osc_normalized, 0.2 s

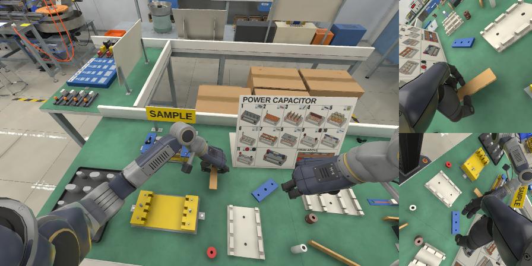R 301 -252 213, 18 -27 -94, -6 96 -29, 46, tips 15 18 125, 24 80 126, 7 79 125, -10 40 66, -22 40 59. L 424 -16 30, -1 0 -100, 1 100 0, 13, tips 17 -27 106, 18 -66 108, 6 -45 62, -10 -43 56, -22 -42 51. Base. Head 6 50. Camera 109 7 646, 64 7 -77, 11 -99 0

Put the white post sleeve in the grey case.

[-0.057, 0.206, 0.005, -0.137, -0.051, 0.222, 0.40, 0.000, 0.027, 0.000, 0.000, -0.047, 0.000, 0.000, -0.038, 0.000, 0.000, 0.000, 0.000, 0.000, 0.000, 0.000, -0.012, -0.020, 0.094, 0.002, 0.002, 0.012, 1.00, 0.000, 0.000, 0.000, 0.000, 0.000, 0.000, 0.000, 0.000, 0.000, 0.000, 0.000, 0.000, 0.000, 0.000, 0.000, 0.000, 0.000, 0.000, 0.000, 0.000]
